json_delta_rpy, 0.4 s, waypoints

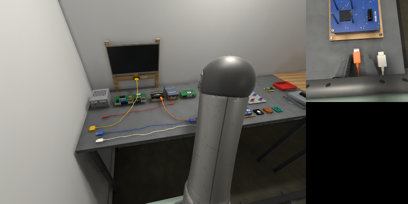R 471 -315 15, 1 -49 -87, -100 -3 0, 28. Base. Head -10 40. Camera 16 135 540, 75 -13 -64, -17 -99 0

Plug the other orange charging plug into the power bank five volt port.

{"arm": {"position": {"x": 0.1, "y": 0.1, "z": 0.1}, "grip": 0.00}, "base": {"forward": 0.0, "left": -0.1, "turn_left": 0.0}}
